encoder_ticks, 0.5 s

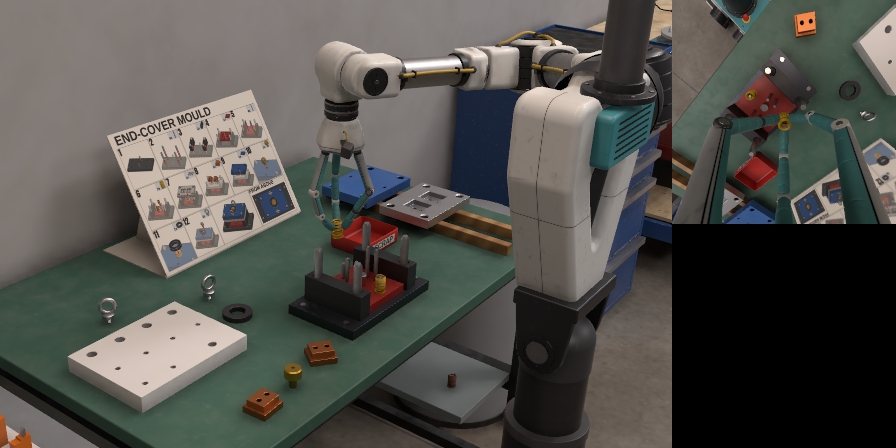R joints 75 47 -80 119 81 -94 55, 512 -165 1021, 0 0 -100, 96 26 0, 15, tips 0 -13 198, 12 7 199, -12 7 200. Torso joints 475. Base. Camera -415 1076 1735, 55 -73 -42, -79 -61 3
2905,2585,1134,3397,2965,982,2673,15,0,-13,198,12,7,199,-12,7,200,475,0,0,2048

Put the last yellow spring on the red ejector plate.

2837,2614,1109,3344,2893,1048,2598,1,0,-4,195,-5,1,193,4,1,194,475,0,0,2048
